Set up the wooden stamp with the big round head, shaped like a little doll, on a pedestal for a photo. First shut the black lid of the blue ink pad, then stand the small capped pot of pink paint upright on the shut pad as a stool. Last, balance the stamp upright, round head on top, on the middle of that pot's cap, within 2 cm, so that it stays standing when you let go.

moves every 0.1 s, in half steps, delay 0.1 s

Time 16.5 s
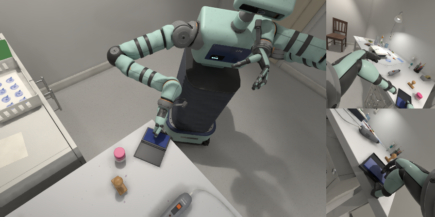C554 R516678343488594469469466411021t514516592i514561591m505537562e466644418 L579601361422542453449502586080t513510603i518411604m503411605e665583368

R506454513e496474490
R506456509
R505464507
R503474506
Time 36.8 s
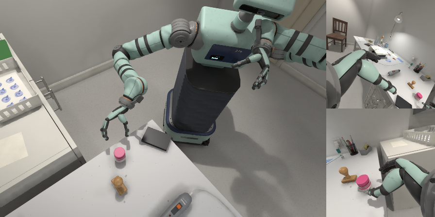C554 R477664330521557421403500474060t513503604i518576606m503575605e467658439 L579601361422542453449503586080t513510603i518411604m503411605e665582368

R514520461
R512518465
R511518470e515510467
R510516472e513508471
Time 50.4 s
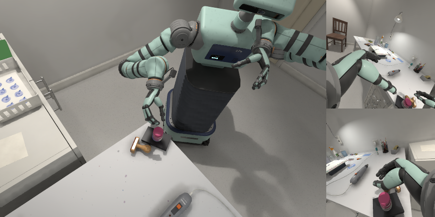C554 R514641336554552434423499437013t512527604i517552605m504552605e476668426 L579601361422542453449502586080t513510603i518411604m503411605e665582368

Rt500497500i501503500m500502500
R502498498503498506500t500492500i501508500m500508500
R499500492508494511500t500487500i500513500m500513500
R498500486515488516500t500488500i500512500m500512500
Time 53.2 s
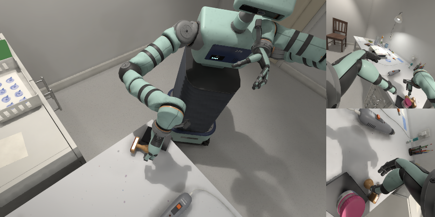C554 R509664319481594529473523407042t512512605i518567605m504567605e483638388 L579601361422542453449503586080t513510603i518411604m503411605e665582368

hold
hold
R498512511e503518506
R494528515e498528512
R494530515
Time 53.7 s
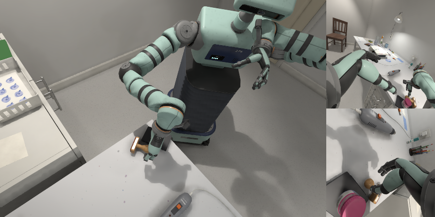C554 R509666320481594529473524407042t512512605i518567605m504567605e483640389 L579601361422542453449503586080t513510603i518411604m503411605e665582368

R496526513
R498522511
R497520509
R499510506
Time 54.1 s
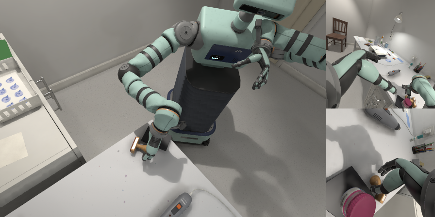C554 R508673322481594529473523407042t512512605i518567605m504567605e481644392 L579601361422542453449502586080t513510603i518411604m503411605e665582368

R501500504
hold
Rt500504500i500497500m500497500
Rt500509500i500492500m500491500
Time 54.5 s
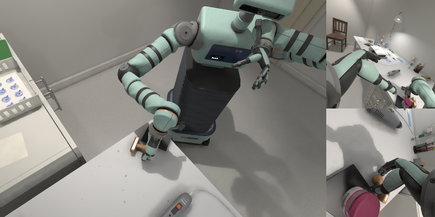C554 R507675323481594529473523407042t512512605i518567605m504567605e481644393 L579601361422542453449503586080t513510603i518411604m503411605e665582368

Rt500513500i500488500m500488500
Ri500488500m500489500
Rt501504499i500498499m500499499
Rt501510497i500497498m500499498
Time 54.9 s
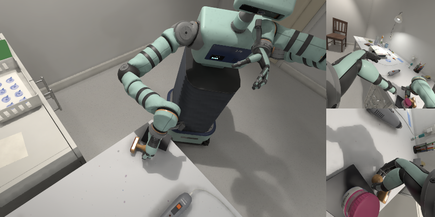C554 R507675323481594529473523407025t512520605i518557606m504557606e481644393 L579601361422542453449503586080t513510603i518411604m503411605e665582368

Rt502517495i499494498m500497498
Ri499492498m500495498
Rt501515496i499490498m500493498
Ri500489497
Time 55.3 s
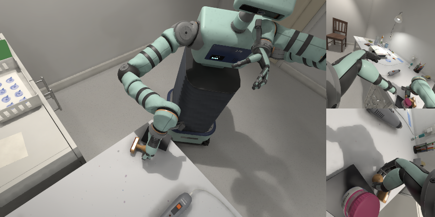C554 R507675323481594529473523407024t513522604i518559605m503559605e481644393 L579601361422542453449503586080t513510603i518411604m503411605e665582368

hold
hold
R500478500498502498500
R499458496495502495500
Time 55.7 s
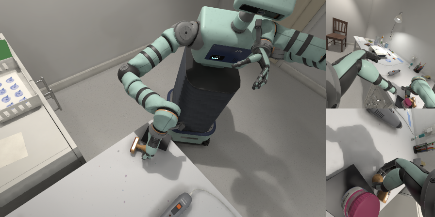C554 R507674323482594529473523407024t513522604i518558605m503558605e481644393 L579601361422542453449503586080t513510603i518411604m503411605e665582368

R499448496492504489500
R498444498487508484500
R496450501482510479500
R494460501482510475500
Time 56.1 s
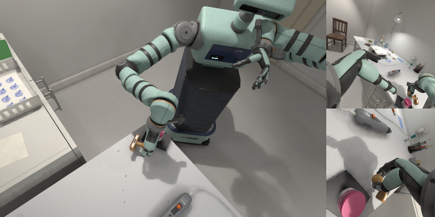C554 R507664321492597522471519406024t513522604i518558605m503558605e479640393 L579601361422542453449503586080t513510603i518411604m503411605e665582368

R496464503481510473500e486512523
R497466505479512473500
R499466504479512473500
R499466504481512473500
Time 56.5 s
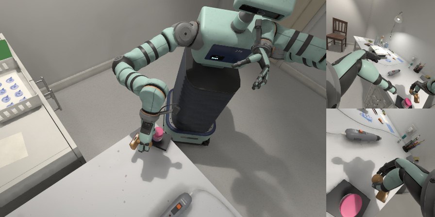C554 R506657321514599506466510407024t512522604i518558605m503558605e475641399 L579601361422542453449502586080t513510603i518411604m503411605e665582368

R499468504481512473500
R497468505479512473500
R499468504479512473500
R499470506479510473500
